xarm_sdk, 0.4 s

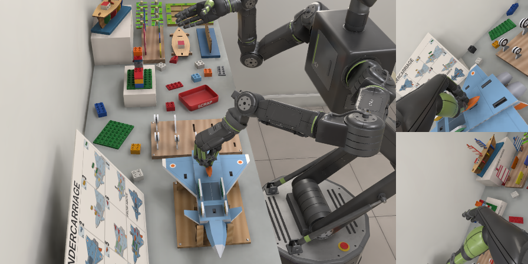R 505 -232 345, 73 68 3, 63 -66 -40, 96, tips 15 -12 123, 21 106 124, 4 106 125, -13 107 122, -28 104 102. L 536 282 144, 4 13 -99, -100 8 -3, 0, tips 14 -40 124, 23 -48 124, 6 -50 124, -10 -40 63, -21 -39 57. Base. Camera 743 1230 1081, -14 -75 -65, -99 17 2
right.set_servo_cartesian([505.0, -232.3, 344.9, -86.4, -66.2, -50.1])
right.set_gripper_position(850)
right.move_thumb(14.9, -12.0, 123.1)
right.move_index(21.1, 105.6, 124.2)
right.move_middle(3.9, 106.3, 125.3)
right.move_ring(-12.6, 106.7, 121.6)
right.move_little(-28.1, 104.4, 102.2)
left.set_servo_cartesian([536.5, 282.4, 144.0, -178.2, 7.5, -94.2])
left.set_gripper_position(0)
left.move_thumb(13.7, -40.5, 124.3)
left.move_index(22.5, -47.5, 124.2)
left.move_middle(6.4, -50.5, 124.2)
left.move_ring(-10.0, -40.1, 63.1)
left.move_little(-21.2, -38.9, 56.7)
base.move(0.0, 0.0, 0.0)

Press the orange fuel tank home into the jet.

right.set_servo_cartesian([507.3, -231.2, 344.2, -86.8, -66.2, -49.7])
left.set_servo_cartesian([532.9, 284.3, 140.9, -179.8, 7.9, -94.5])
left.move_thumb(16.2, -50.8, 120.9)
left.move_index(22.7, -45.3, 124.4)
left.move_middle(5.5, -47.9, 123.5)
left.move_ring(-9.9, -41.2, 59.2)
left.move_little(-20.8, -40.6, 53.7)
base.move(-0.1, -0.3, 0.0)
